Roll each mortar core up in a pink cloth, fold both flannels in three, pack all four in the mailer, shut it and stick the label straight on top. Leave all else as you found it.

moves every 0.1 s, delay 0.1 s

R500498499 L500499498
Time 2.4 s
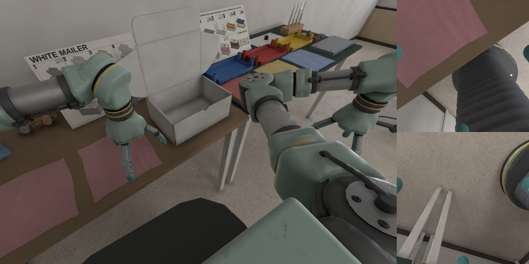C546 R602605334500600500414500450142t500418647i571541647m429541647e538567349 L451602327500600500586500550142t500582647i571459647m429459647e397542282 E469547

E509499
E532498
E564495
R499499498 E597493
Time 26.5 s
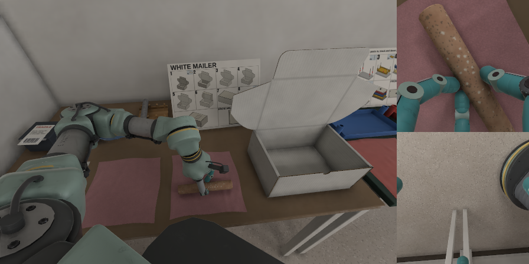C542 R643609194500600500413500549142t500418647i571541647m429541647e624571257 L503630335526597502508500400022t500531647i507491643m488492644e419576347 E530542

hold
hold
L500499500t500484494i500508498m502505498
Lt500494498i500503499m500503499
Lt500501500i501500500m499500500
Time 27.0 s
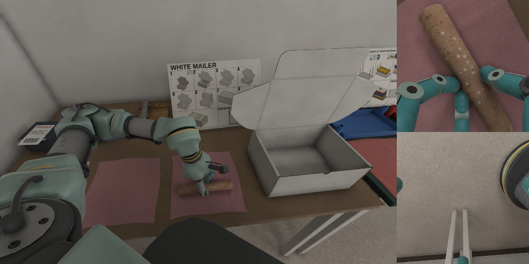C542 R643609194500600500413500549142t500418647i571541647m429541647e624571257 L503631335526597502508500400022t500530647i508491643m488491644e419576347 E530542

Lt500503500i502499500m497500500
Lt500503500i504499500m497499500
Lt500504500i504498500m496498500
Lt500505500i516493502m488494502
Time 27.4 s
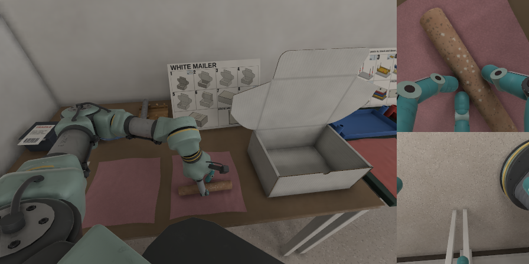C542 R643609194500600500413500549142t500418647i571541647m429541647e624571257 L503631335526597502508500400028t500534647i510490643m485490644e419576347 E530542

Lt500502500i517493503m488494502
Lt500498500m490495502
L499499499i508498501m494497501
hold
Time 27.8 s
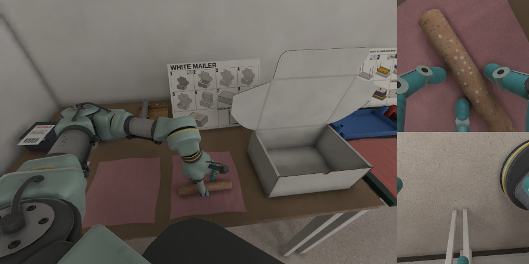C542 R643609194500600500413500549142t500418647i571541647m429541647e624571257 L503631335526597502508500400049t500535647i526483646m474484646e419576347 E530542

hold
L499494499t500502500i503499501m497499501
L499489499
L499481500i502499500
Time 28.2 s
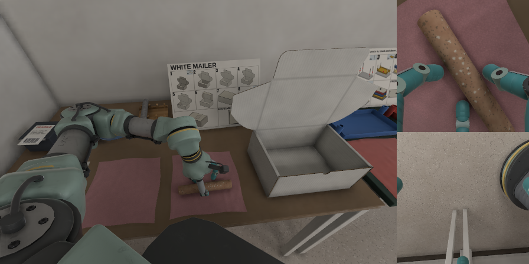C542 R643609194500600500413500549142t500418647i571541647m429541647e624571257 L503630335526597502508500400053t500535647i530483647m470483646e419576347 E530542

L498475501
L490470508500496500500
L480469517499491499500
L468473527498484499500
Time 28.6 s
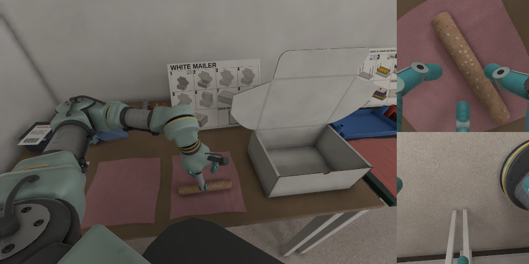C542 R643609194500600500413500549142t500418647i571541647m429541647e624571257 L501621337526597502510500401055t500536647i531482646m469482647e418572348 E530542

L461477534498480498500
L458483538498478498500
L457486540498478498500
L458490540498478499500
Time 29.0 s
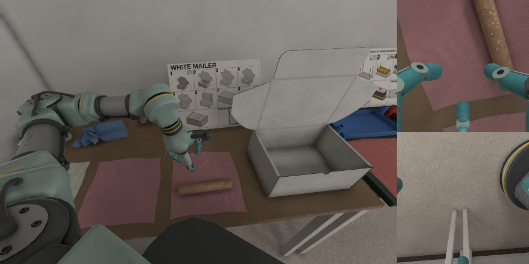C542 R643609194500600500413500549142t500418647i571541647m429541647e625571257 L488614349527596506533497406056t500536647i531482646m469482647e404566341 E530542

L460492540499478499500
L462495538499478500500
L464497536500478500500
L467498534500477500500
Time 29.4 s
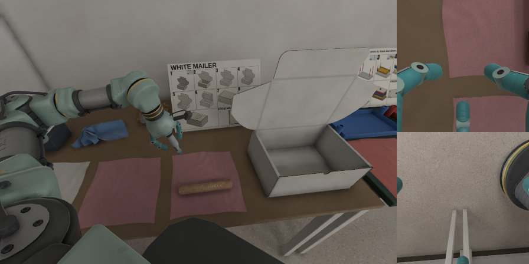C542 R643609194500600500413500549142t500418647i571541647m429541647e625571257 L474612363526596511557494418056t500536647i531482646m469482647e393562334 E530542

L469499532500477500500
L471499530500477500500
L472499529500478501500
L473499528500478501500
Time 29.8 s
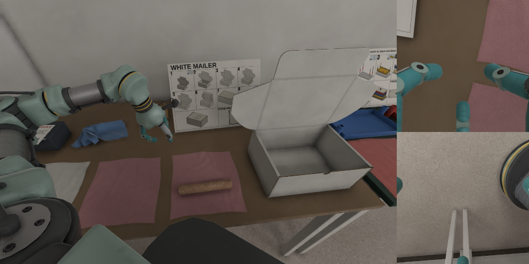C542 R643609194500600500413500549142t500418647i571541647m429541647e625571257 L463612375522596517578494437056t500536647i531482646m469482647e389561330 E530542

L473499527500478501500
L474499527500477500500
L474498528501477500500
L474498529500477500500
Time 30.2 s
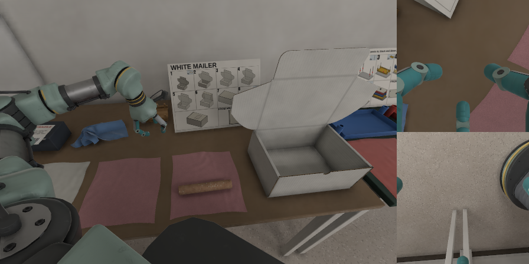C542 R643609194500600500413500549142t500418647i571541647m429541647e625571257 L453612385516596522592494461056t500536647i531482646m469482647e388561329 E530542

L474498530500478501500
L474498532500478501500
L473499534500478501500
L472499539500478500500
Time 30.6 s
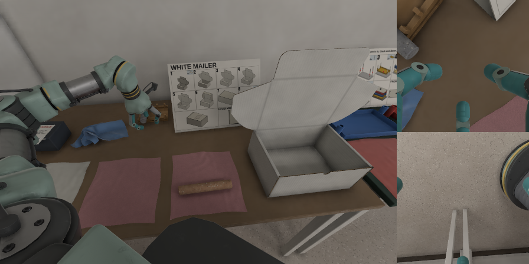C542 R643609194500600500413500549142t500418647i571541647m429541647e625571257 L444612396509596525599494487056t500536647i531482646m469482647e390561330 E530542

L471499544501479500500
L472498548501483500500
L475499550501488501500
L480501547
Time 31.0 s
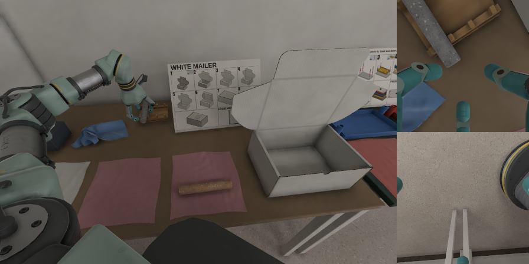C542 R643609194500600500413500549142t500418647i571541647m429541647e625571257 L434612412503597526599494511056t500536647i531482646m469482647e395562335 E530542

L484503543
L487506539
L490509537
L493509531
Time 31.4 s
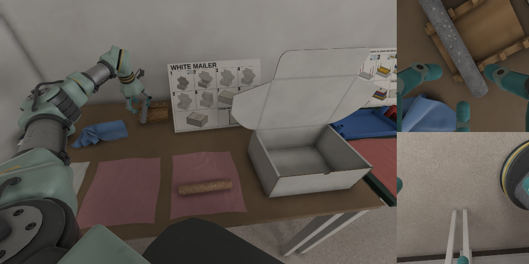C542 R643609194500600500413500549142t500418647i571541647m429541647e625571257 L427614428502597526599494515056t500536647i531482646m469482647e407562343 E530542

L496507524501500501500
L498503513
hold
L499498500
